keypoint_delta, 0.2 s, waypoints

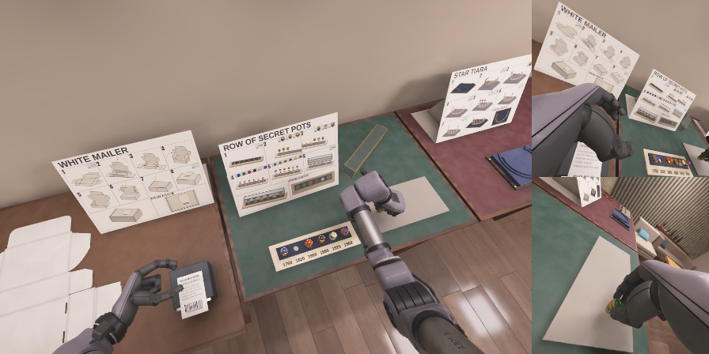R 420 813 341, 4 100 -2, 100 -4 5, 12, tips 15 33 125, 22 61 125, 5 60 124, -12 43 56, -28 40 51. L -226 642 83, 83 43 34, 47 -22 -85, 48, tips 15 -15 124, 23 -78 126, 5 -78 126, -11 -40 66, -27 -38 59. Base. Head -17 60. Camera 877, 0 87 50, 100 0 0

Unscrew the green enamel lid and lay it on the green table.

R499515501516499498491500497t501508498i500494498m500498500r500499500l500499500 L500500500502499496498501504t500500500i500500500m500500500r500500499l500499499 B500500500 E502500
